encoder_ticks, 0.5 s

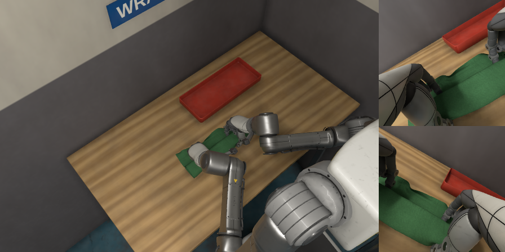R joints 21 12 -61 98 -6 -72 67, 518 51 16, -2 14 -99, 99 13 0, 29, tips 13 18 134, 16 79 135, 7 47 72, -11 44 64. L joints -3 22 -32 114 -4 -68 49, 498 200 16, 2 -14 -99, -99 -13 0, 30, tips 13 -17 134, 17 -78 135, 7 -47 73, -11 -43 65. Torso joints 845. Base. Camera -31 541 1269, 47 -25 -85, -51 -86 -3
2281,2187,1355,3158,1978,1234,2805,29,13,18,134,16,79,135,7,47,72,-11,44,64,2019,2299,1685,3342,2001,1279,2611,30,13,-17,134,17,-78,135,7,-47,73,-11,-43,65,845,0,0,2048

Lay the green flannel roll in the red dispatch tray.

2289,2191,1354,3175,1985,1216,2807,14,16,50,126,20,48,126,7,48,67,-11,46,60,2021,2302,1688,3359,2005,1262,2609,15,16,-50,127,20,-48,126,7,-48,68,-11,-46,60,845,0,0,2048
